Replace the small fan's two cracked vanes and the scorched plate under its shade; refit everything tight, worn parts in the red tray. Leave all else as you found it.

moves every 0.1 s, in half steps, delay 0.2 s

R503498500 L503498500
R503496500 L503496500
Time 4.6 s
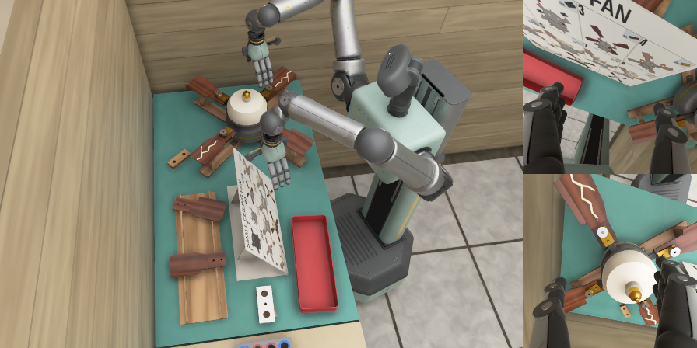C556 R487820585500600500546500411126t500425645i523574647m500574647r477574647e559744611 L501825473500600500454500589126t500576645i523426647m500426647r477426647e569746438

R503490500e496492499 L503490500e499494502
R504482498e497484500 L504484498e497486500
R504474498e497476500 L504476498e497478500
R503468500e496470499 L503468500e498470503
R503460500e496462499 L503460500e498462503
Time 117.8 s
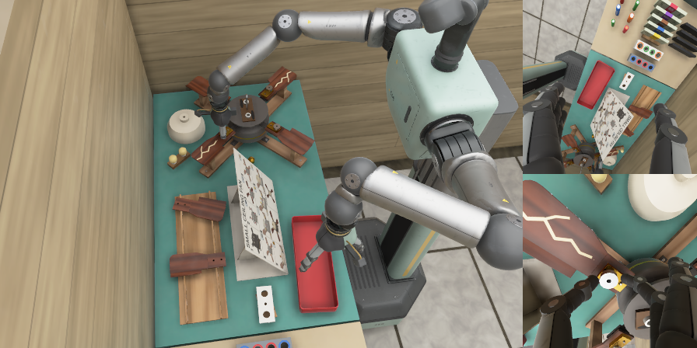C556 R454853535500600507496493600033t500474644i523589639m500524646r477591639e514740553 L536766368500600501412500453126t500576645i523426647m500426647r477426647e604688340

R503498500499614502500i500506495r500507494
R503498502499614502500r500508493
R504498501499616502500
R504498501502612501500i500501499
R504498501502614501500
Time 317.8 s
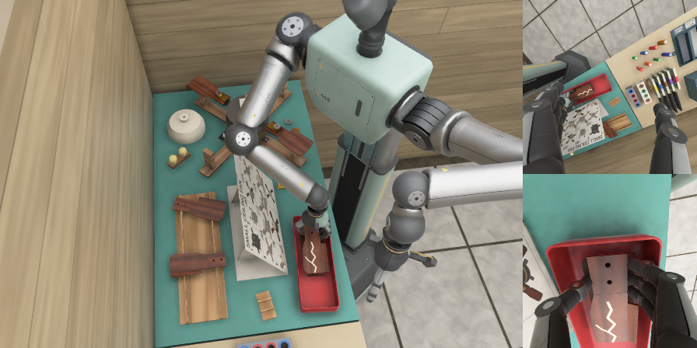C556 R540880441502600499600498502049t500465645i523532647m500532647r477532647e478771463 L566766359500600500456500410126t500576645i523426647m500426647r477426647e637687376

R500504503
R500504503
R500504503
R500504503
R500498503
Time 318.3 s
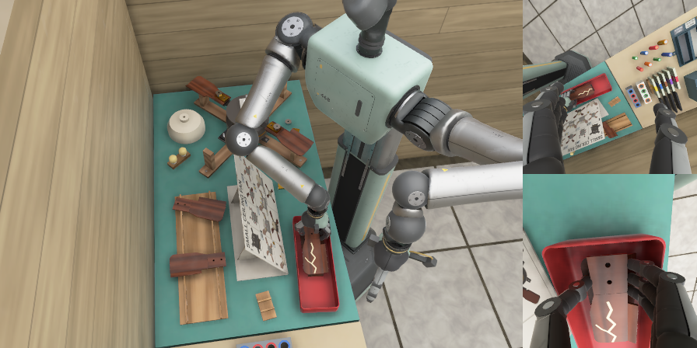C556 R540882441502600499600498502049t500465645i523532647m500532647r477532647e478772463 L566766359500600500456500410126t500576645i523426647m500426647r477426647e637687376

hold
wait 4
Rt500515497i500492498m500493499r500491498
Rt500507499i500496499m500497500r500496499
Rt500499500i500500501m500500501r500501500
Ri500501500m500501500
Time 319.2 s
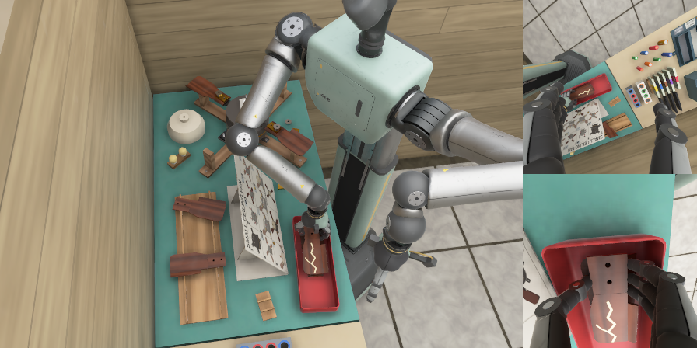C556 R540882441502600499600498502049t500465645i523532647m500532647r477532647e478772463 L566766359500600500456500410126t500576645i523426647m500426647r477426647e637687376

hold
Rt500499500i500501500m500501499r500501500
Rt500499500i500502500m500502500r500502500
Rt500497500i500504500m500503500r500504500
R500498503t500496500m500503500r500503500
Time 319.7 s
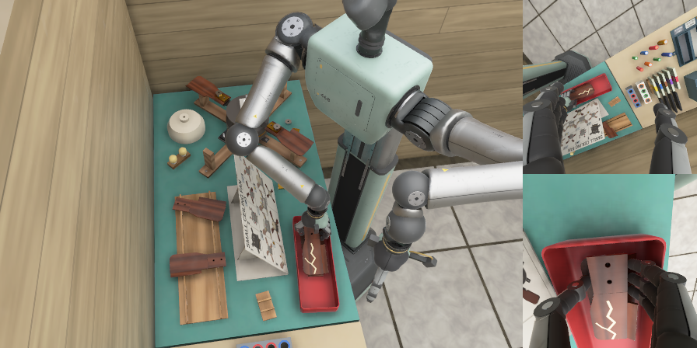C556 R540882441502600499600498502053t500463645i523534647m500534647r477534647e478772463 L566766359500600500456500410126t500576645i523426647m500426647r477426647e637687376

Rt500498500i500502500
hold
hold
R500490503
R500478503i500501500
R499462502
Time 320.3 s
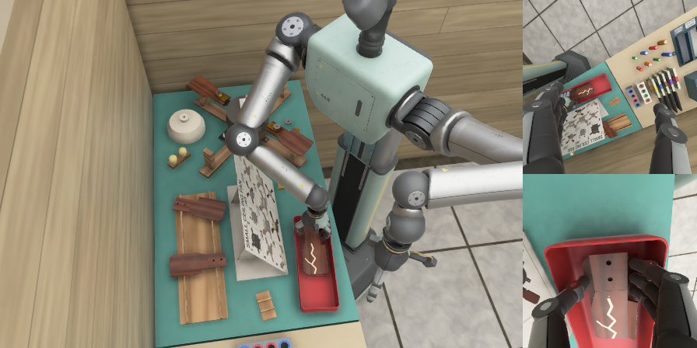C556 R540881441502600499600498502058t500461645i523537647m500537647r477537647e478771463 L566766359500600500456500410126t500576645i523426647m500426647r477426647e637687376

R499448502
R500448503
R500456503t500499500i500502500m500502500r500502500
R500474503t500495500i500505500m500506500r500506500
R500488503t500492500i500508500m500509500r500509500
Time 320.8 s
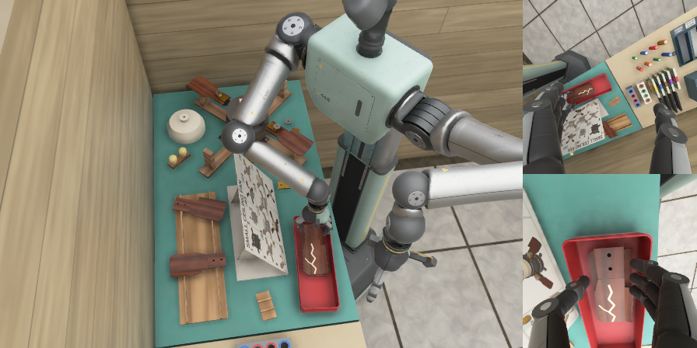C556 R540870441502600499600498502058t500461645i523537647m500537647r477537647e475766462 L566766359500600500456500410126t500576645i523426647m500426647r477426647e637687376

R500496503t500489500i500511500m500511500r500511500
Rt500488500i500512500m500511500r500511500
Rt500488500i500511500m500510500r500511500
Rr500507500
hold
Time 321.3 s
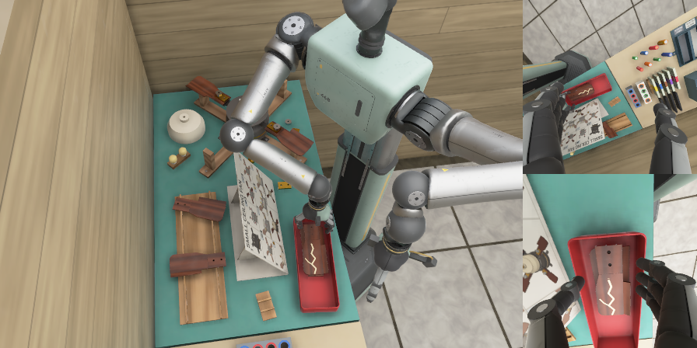C556 R540868441502600499600498502083t500449645i523550647m500550647r477550647e475765461 L566766359500600500456500410126t500576645i523426647m500426647r477426647e637687376

R500498503
R500496503 L499504504
Re499502494 L499512504e497514498
Re497508493 L500522503e497526500
Re496514492 L500528503e497532500
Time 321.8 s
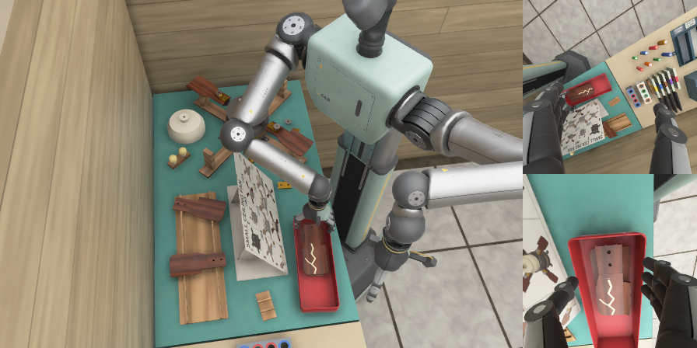C556 R540868441502600499600498502094t500443645i523555647m500555647r477555647e475765461 L566767359500600500456500410126t500576645i523426647m500426647r477426647e637689375

Re495514494 L500530503e497532500
Re496516495 L501532506e498534499
Re496514495 L501532506e498536499
R500500503e497514493 L500528503e498532499
Re499512494 L500522503e496524499
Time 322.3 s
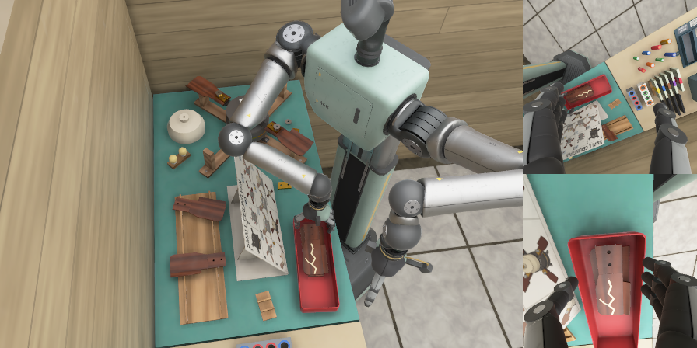C556 R540868441502600499600498502094t500443645i523555647m500555647r477555647e473769459 L566776359500600500456500410126t500576645i523426647m500426647r477426647e637698376

L499514504e496516499
L499506504
hold
hold
hold
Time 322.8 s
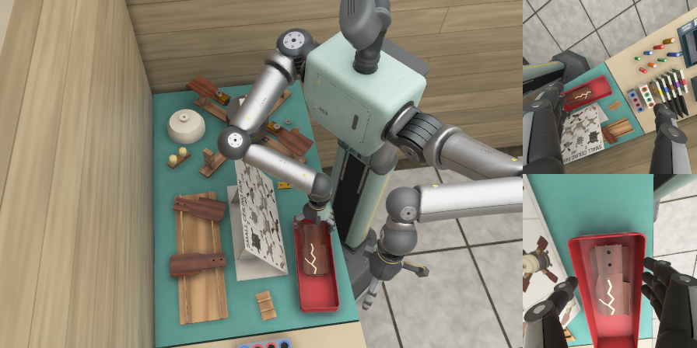C556 R540868441502600499600498503094t500443645i523555647m500555647r477555647e473771459 L566780359500600500456500410126t500576645i523426647m500426647r477426647e637702376

hold
R499492502
R499480502e503472490
R499462502e502440480
R499446502e506418475
R490428497500496500500e495416486
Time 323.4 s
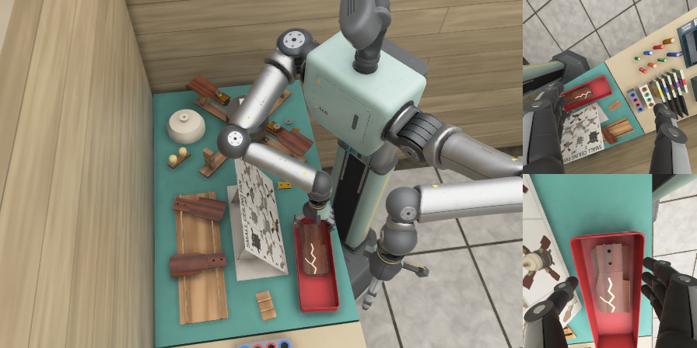C556 R540864441502600499600498503094t500443645i523555647m500555647r477555647e473764457 L566780359500600500456500410126t500576645i523426647m500426647r477426647e637702376

R474416491502488501500e485398497
R452412481502478501500e471396513 L499498504
R434410472502470501500e458406531
R412408464502460501500
R398410461502454501500
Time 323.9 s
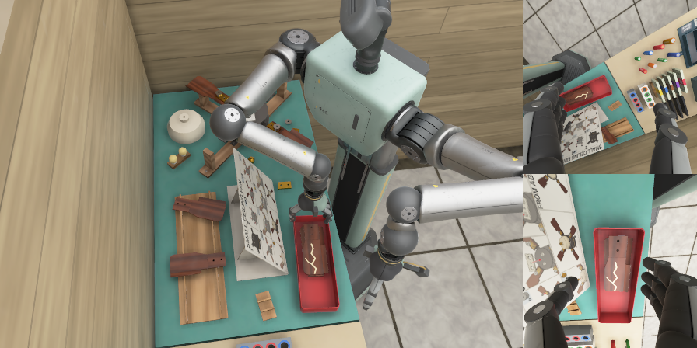C556 R531842436501600500598499518094t500443645i523555647m500555647r477555647e467738458 L566780359500600500456500410126t500576645i523426647m500426647r477426647e637702376

R390416461502450501500
R388426461502448501500
R392444465502450501500
R390462468499450502500e479458546
R388480471499448502500e483472537
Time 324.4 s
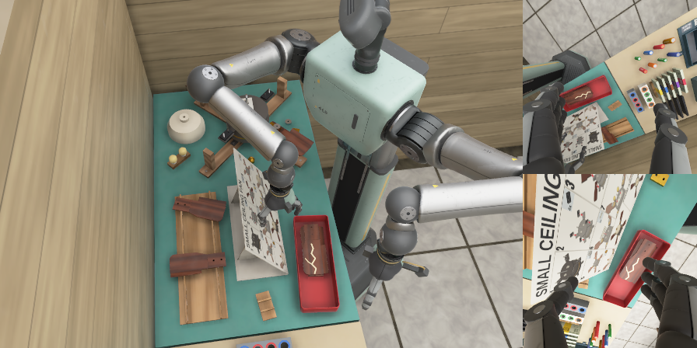C556 R504822426501600500583499556094t500443645i523555647m500555647r477555647e456723471 L566780359500600500456500410126t500576645i523426647m500426647r477426647e637702375

R384490473500448503500
R385496479502448501500
R384498480499448502500
R386502484499450502500
R383508488499448502500
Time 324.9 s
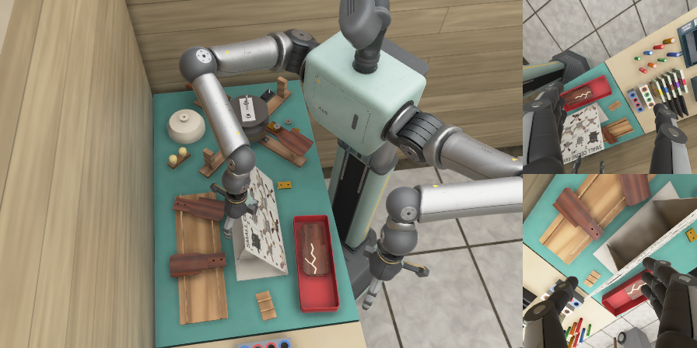C556 R470818417500600499543500590094t500443645i523555647m500555647r477555647e450716483 L566780358500600500456500410126t500576645i523426647m500426647r477426647e637702376

R382524489499448502500
R387540490499450502500
R399560494500456500500e492558484
R419574496500464500500e487582483
R444588502499474502500e491586481
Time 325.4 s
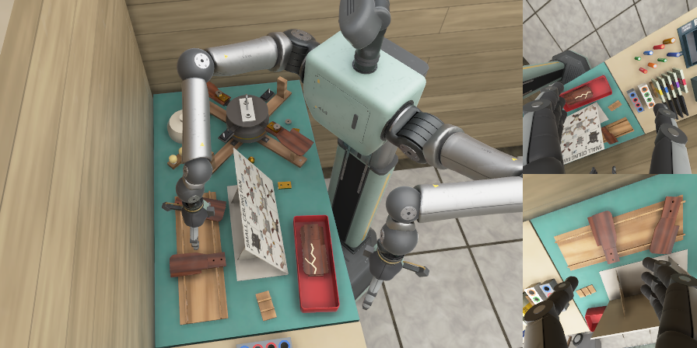C556 R442825413500600498503502600094t500443645i523555647m500555647r477555647e449718483 L566780359500600500456500410126t500576645i523426647m500426647r477426647e637702376

R467590501499484502500e497576483
R488590503
R500586503499498502500
R502586501e511576485
R500588503
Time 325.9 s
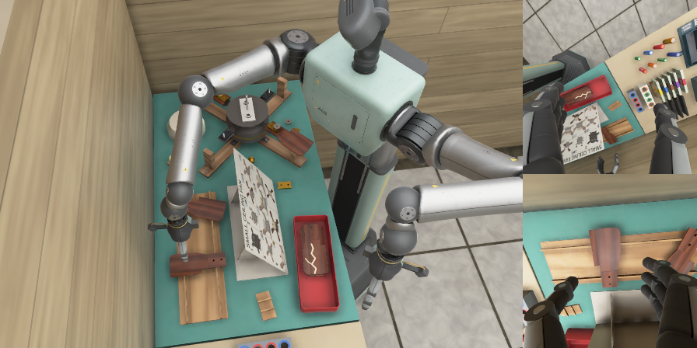C556 R431851412500600498486502599094t500443645i523555647m500555647r477555647e448741478 L566780359500600500456500410126t500576645i523426647m500426647r477426647e637702376

R500576503
R502560501
R500540503
R502524504
hold
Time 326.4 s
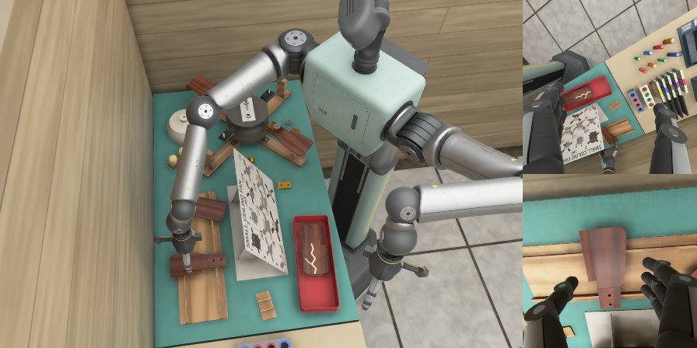C556 R431871412500600498486502599094t500443645i523555647m500555647r477555647e451757474 L566781358500600500456500410126t500576645i523426647m500426647r477426647e637702376

R502502504
hold
hold
R508514496
R513532489498502499500
R511540491
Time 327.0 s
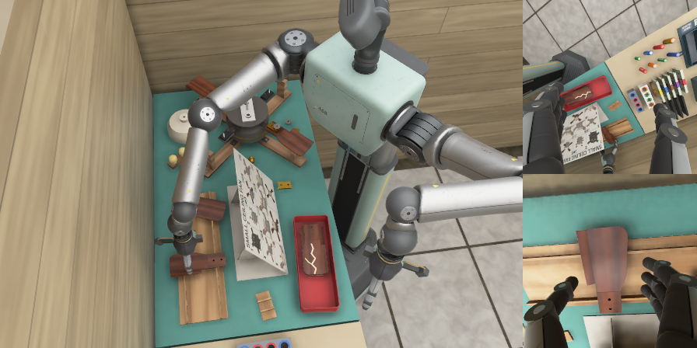C556 R431872413500600498487502599094t500443645i523555647m500555647r477555647e452758474 L566780359500600500456500410126t500576645i523426647m500426647r477426647e637702376

R503536500e527546487
R502530504
R501520506
R500508503
hold
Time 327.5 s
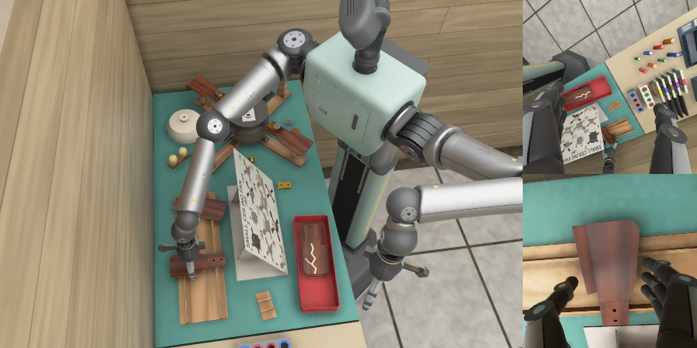C556 R433882411500600498488502599094t500443645i523555647m500555647r477555647e458768470 L566781358500600500456500410126t500576645i523426647m500426647r477426647e637702376

hold
hold
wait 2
R501498506
hold
hold
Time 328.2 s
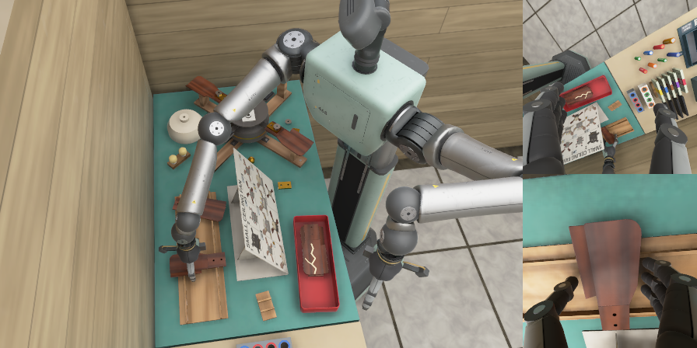C556 R433883411500600498488502599094t500443645i523555647m500555647r477555647e458768470 L566780359500600500456500410126t500576645i523426647m500426647r477426647e637702376

hold
Rt500505500i500498500m500497500r500497500
Rt500508500i500494500m500494500r500494500
Rt500511500i500491500m500491500r500491500
Rt500507500i500497500m500497500r500497500
Rt500501500
Rt500506500i500498500m500497500r500498500
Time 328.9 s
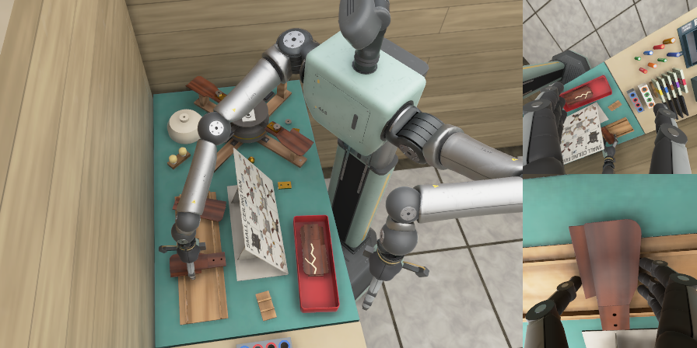C556 R433883411500600498488502599083t500450645i523551647m500550647r477549647e458768470 L566780359500600500456500410126t500576645i523426647m500426647r477426647e637702376

Rt500513500i500493500m500493500r500495500
hold
Rt500515499i500490500m500489500r500492500
Ri500489500m500488500
hold
Rt500515499
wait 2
R502492504
R502488504
R501482506
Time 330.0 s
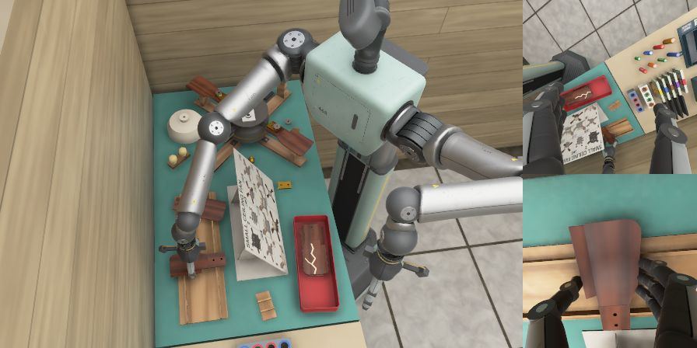C556 R433883411500600498488502599080t500451645i523549647m500548647r477546647e458768471 L566780359500600500456500410126t500576645i523426647m500426647r477426647e637702376

R501476508
R500458520500496500500
R499442539500494500500
R498426568500490500500
R501414592501484498500
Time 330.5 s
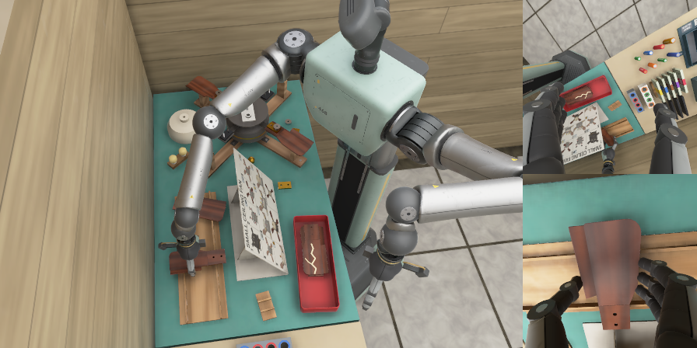C556 R433875413500600498486502599080t500451645i523549647m500548647r477546647e450759477 L566781358500600501456500410126t500576645i523426647m500426647r477426647e637702376

R500410613501480498500
R500416623501478498500
R499432628501478498500
R501450629501476498500
R501472629502476497500
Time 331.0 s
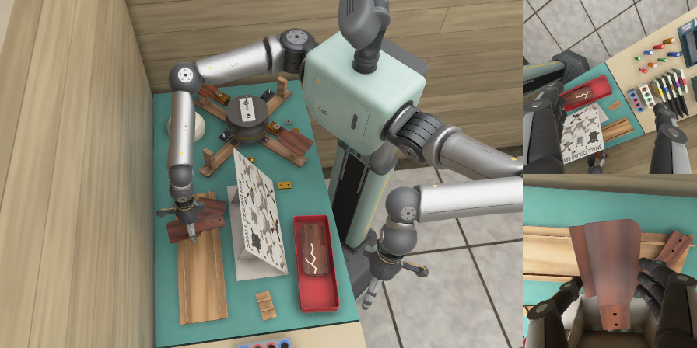C556 R432853440500600497470503595080t500451645i523549647m500548647r477546647e434740509 L566780359500600500456500410126t500576645i523426647m500426647r477426647e637702376

R501486626502476497500e494494619
R501496626501476498500e503516623
R500500623501478498500e512528627
R499500628501478498500
R498496626501476498500
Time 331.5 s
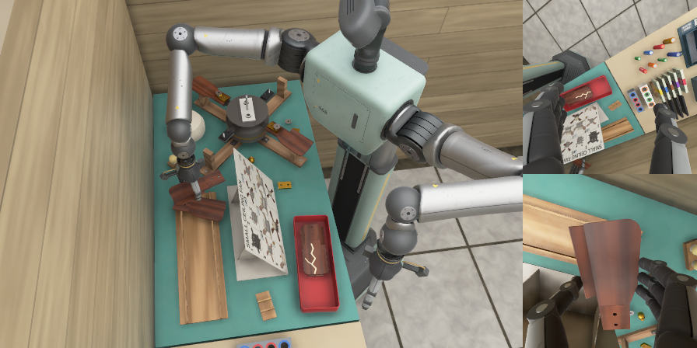C556 R432848470501600497451503587080t500451645i523549647m500548647r477546647e433738536 L566780359500600500456500410126t500576645i523426647m500426647r477426647e637702376

R501498626501476498500
R502500624500478500500
R501500622500478500500
R501502622501478498500
R501504604501480498500
